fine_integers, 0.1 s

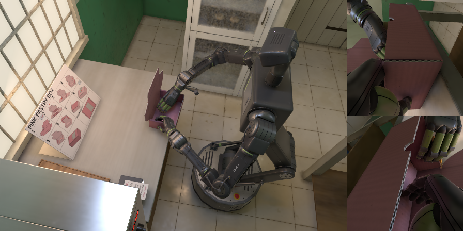R 509 -62 808, 46 -2 -89, 17 98 7, 69, tips 11 5 124, 20 89 125, 4 89 125, -13 89 122, -28 91 108. L 509 95 831, 75 -15 -64, 2 98 -20, 4, tips 13 -42 121, 21 -59 123, 4 -62 124, -12 -65 122, -28 -65 109. Base. Camera 322 848 2075, 8 -56 -83, -98 -21 4
50918,-6221,80775,2499,26478,321,6908,1050,483,12376,2041,8914,12476,402,8868,12501,-1272,8944,12195,-2761,9149,10805,50868,9500,83136,-805,22746,-2421,377,1332,-4193,12109,2146,-5913,12340,401,-6227,12416,-1236,-6517,12189,-2811,-6520,10931,0,0,0

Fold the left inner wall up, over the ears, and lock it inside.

50836,-6461,80051,2546,26559,159,6842,1543,488,12420,2131,8846,12508,403,8888,12503,-1268,8965,12195,-2736,9080,10866,50928,9598,83763,-1513,22535,-3719,13,1772,-6928,10693,2046,-4813,11940,493,-5174,11964,-1216,-5629,11870,-2747,-6167,10897,5,11,0
